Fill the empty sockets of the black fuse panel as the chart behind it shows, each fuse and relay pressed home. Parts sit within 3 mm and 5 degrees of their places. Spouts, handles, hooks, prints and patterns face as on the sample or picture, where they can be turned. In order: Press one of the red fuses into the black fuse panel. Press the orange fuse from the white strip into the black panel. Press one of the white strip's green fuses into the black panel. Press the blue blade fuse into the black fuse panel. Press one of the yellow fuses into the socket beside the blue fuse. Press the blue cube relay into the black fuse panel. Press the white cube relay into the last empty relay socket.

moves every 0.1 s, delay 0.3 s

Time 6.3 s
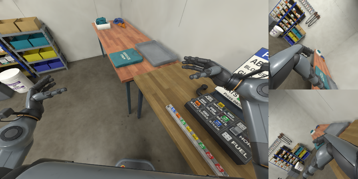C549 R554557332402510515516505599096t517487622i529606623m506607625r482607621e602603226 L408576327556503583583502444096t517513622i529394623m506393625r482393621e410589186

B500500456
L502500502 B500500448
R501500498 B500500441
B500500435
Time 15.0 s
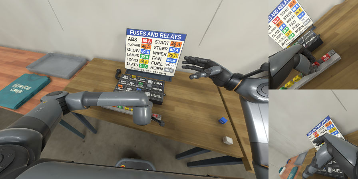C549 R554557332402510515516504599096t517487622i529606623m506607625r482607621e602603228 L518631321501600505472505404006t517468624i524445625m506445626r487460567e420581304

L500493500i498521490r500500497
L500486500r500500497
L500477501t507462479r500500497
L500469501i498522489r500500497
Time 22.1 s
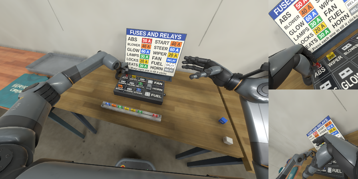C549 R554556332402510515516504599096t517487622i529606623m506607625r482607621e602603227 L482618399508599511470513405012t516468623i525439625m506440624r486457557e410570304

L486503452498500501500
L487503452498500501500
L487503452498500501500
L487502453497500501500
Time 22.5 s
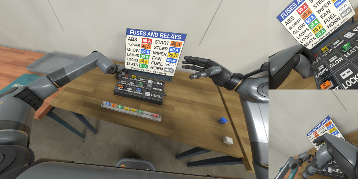C549 R554556332402510515516504599096t517487622i529606623m506607625r482607621e602603228 L476615382506599510470512405027t517475624i525431625m506432624r487459565e397567296

L487502452497500502500
L487502452
L487503454498500501500
L488506457497500501500
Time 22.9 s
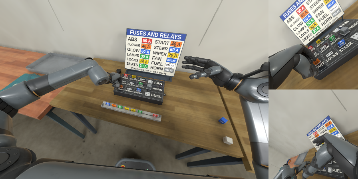C549 R554556332402510515516504599096t517487622i529606623m506607625r482607621e602603228 L470616362504600508470509405027t517475624i526431625m506432624r487460566e386563285

L490510464
L494513478
L498514491
L499510498
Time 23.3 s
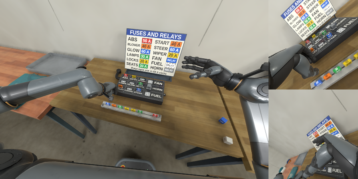C549 R554556332402510515516504599096t517487622i529606623m506607625r482607621e602603228 L465618342502600506470506405027t517475624i526431625m506432624r487460566e378555274

hold
hold
hold
L504511500500499501500t500494500i499506500m500504500
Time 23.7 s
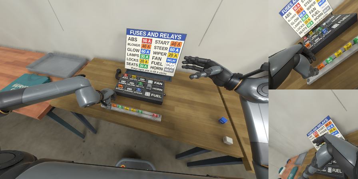C549 R554556332402510515516504599096t517487622i529606623m506607625r482607621e602603228 L463623336502600505470506405027t517475624i526431625m506432624r487460566e376554271

L508522500
L507521499t500494500i499506500m500505500
L503513499t500495500i499506500m500505500
L501507499t500495500i499506500m500505500
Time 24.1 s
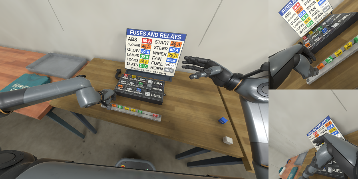C549 R554556332402510515516504599096t517487622i529606623m506607625r482607621e602603228 L463625336501600505471505405025t517474624i525432625m506432624r487460566e377556272

Lt500495500i499506500m500505500
Lt500495499i499507499m500505500
Lt500498499m500505500
Lt500499499i500501499m500505500
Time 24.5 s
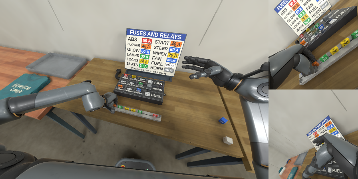C549 R554556332402510515516504599096t517487622i529606623m506607625r482607621e602603228 L465631335501600505471505404012t517468624i525439625m506438624r487460566e378562273

Lt501490497i500505498m500503498
Lt503474490i499512495m500508495r500500498
Lt505461481i498520492m500515491r500500497
L500499500t506460479i498522490m500517490
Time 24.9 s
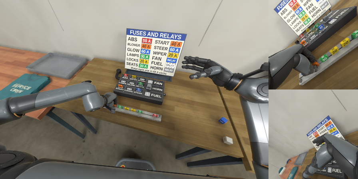C549 R554556332402510515516504599096t517487622i529606623m506607625r482607621e602603228 L465632336501600505471505404006t517466624i524444625m506443625r487460566e378562273

L500493500i498523489m500518490r500500497
L500487501r500500497
L500478501
L501470501r500500497
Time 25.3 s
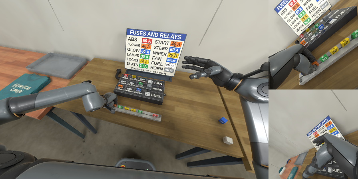C549 R554556332402510515516504599096t517487622i529606623m506607625r482607621e602603228 L465632335501600505471505404002t516463623i524444625m506444624r487460564e378562273

L504462505
L509460511
L519472523501500499500m500518489r500499498
L528487534
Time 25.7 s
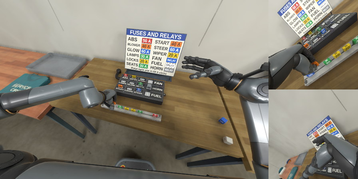C549 R554556332402510515516504599096t517487622i529606623m506607625r482607621e602603228 L466622336501600505471505404002t516463623i524444625m506444624r487460560e378556273

L532496539501500499500
L533500539502500499500t507462479r500499499
L533501538
L532500538502500499500e534517529
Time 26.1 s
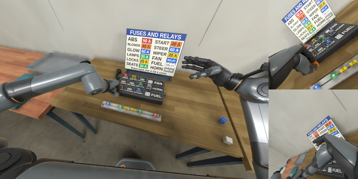C549 R554556332402510515516504599096t517487622i529606623m506607625r482607621e602603228 L473610345502600506471506405002t516463623i524444625m506444624r487459558e383558282

L532500539503500499500
L532501539
L532501539502500499500
L532501539503501499500
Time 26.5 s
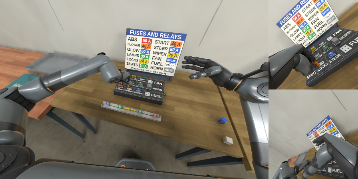C549 R554556332402510515516504599096t517487622i529606623m506607625r482607621e602603228 L488610361504600507471508405002t516463623i524444625m506444624r487458557e397567297

L532500539
L531501537502500498500
L525509531502500498500
L517516522503500499500
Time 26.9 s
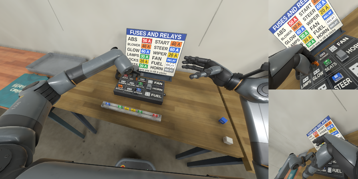C549 R554556332402510515516504599096t517487622i529606623m506607625r482607621e602603228 L502610378505599509470510405002t516463623i524444625m506444624r487458557e413569307

L508518512
L502516504e506509498
L499511500e501508497
L499505500
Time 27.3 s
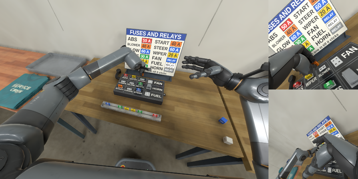C549 R554556332402510515516504599096t517487622i529606623m506607625r482607621e602603228 L514613391506599511470512405002t516463623i524444625m506444624r487458557e428569312

Lt508462479i498524488r500499499
hold
L500501500
hold
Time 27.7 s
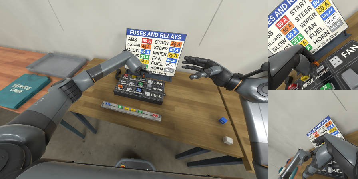C549 R554556332402510515516504599096t517487622i529606623m506607625r482607621e602603228 L515618393507599512470514406002t516463623i524444625m506444624r487458557e430572312

hold
hold
L501500498498498500500
L502500496496497499500
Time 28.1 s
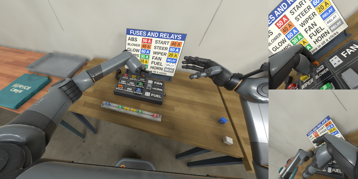C549 R554556332402510515516504599096t517487622i529606623m506607625r482607621e602603228 L515618393507599512470514406002t516463623i524444625m506444624r486457556e430572312

L502501497
L501503499
L500504499
L499504500
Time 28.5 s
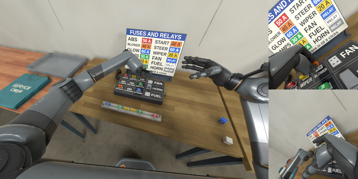C549 R554556332402510515516504599096t517487622i529606623m506607625r482607621e602603228 L515619392507599509473511404002t516463623i524444625m506444624r486457556e431572312

L500504500
L500504500
L500505499
L500505500
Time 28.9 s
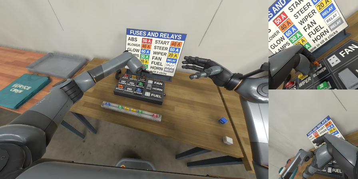C549 R554556332402510515516504599096t517487622i529606623m506607625r482607621e602603228 L515620391507599509473511404002t516463623i524444625m506444624r486457556e431572312

hold
L500504500
hold
hold
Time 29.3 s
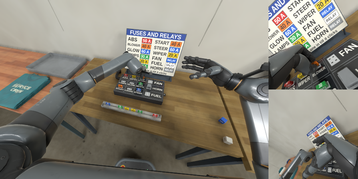C549 R554556332402510515516504599096t517487622i529606623m506607625r482607621e602603228 L515621392507599509473511404002t517463623i524444625m506444624r486457556e431573312

L500507500
L500511500
L500514500
L500516500
L500518500
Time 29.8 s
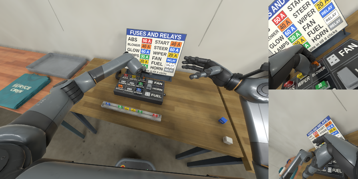C549 R554556332402510515516504599096t517487622i529606623m506607625r482607621e602603228 L515622392507599509473511404002t517463623i524444625m506444624r486457556e431573312

L500521500t506462478i498522489
L500518501
hold
L500514501
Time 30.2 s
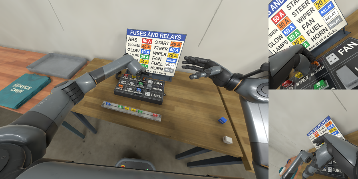C549 R554556332402510515516504599096t517487622i529606623m506607625r482607621e602603229 L516624392508599510473512404002t516462623i524444625m506444624r486457556e432574312

L500509501
L500504501
L499500501
L500499501
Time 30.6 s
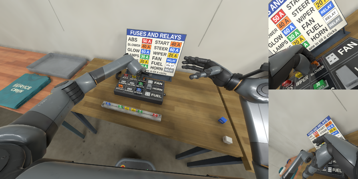C549 R554556332402510515516504599096t517487622i529606623m506607625r482607621e602603229 L516624392508599510473512404002t516462622i524444625m506443624r486457556e432574313

hold
hold
L500501500t503479492i499512496m500509496
L500502500t500501500i500501500m500501500
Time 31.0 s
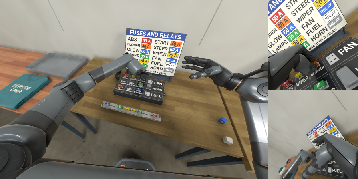C549 R554556332402510515516504599096t517487622i529606623m506607625r482607621e602603228 L515623391507599509473510404002t516462623i524444625m506444624r486457556e431573312

Li500499500m500499500
L500501500t500501500i500499500m500499500
L500494500t500501499i500498499m500498499
L499485499t500502499i500498499m500498499
L493478491t500508500i501490499m500491500r500501504e487496499
L486478480499500501500t501510501i501490500m500490501r500503506e477498495
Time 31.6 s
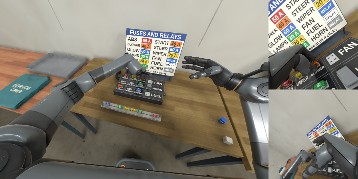C549 R554556332402510515516504599096t517487622i529606623m506607625r482607621e602603228 L515623391507599509473511404006t516465623i524442626m506442624r486457556e431573312

L478487468t501508501m500493501r500503507
L473497461499500501500r500501506
L470503458t500501500r500500505
L470504457498501501500
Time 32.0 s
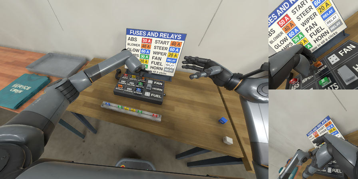C549 R554556332402510515516504599096t517487622i529606623m506607625r482607621e602603228 L513617388507599509473511404017t516469623i525436625m506436624r487458558e426571311

L471503457498501502500e464499478
L471503457e466498476
L471503457498500501500e466493475
L470503457498501501500e468491473
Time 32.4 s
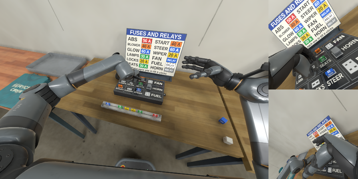C549 R554556332402510515516504599096t517487622i529606623m506607625r482607621e602603228 L502615372506599509473510404027t517475623i526431625m506432625r487460566e408571303

L470502457498501502500
L471503458
L473506461498500501500
L477510466498500501500
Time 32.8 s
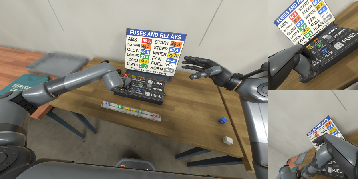C549 R554556332402510515516504599096t517487622i529606623m506607625r482607621e602603228 L487616352504600507472508404027t517475623i526431625m506432625r487460566e393569292

L486513479
L494515491
L498510497
L499504500
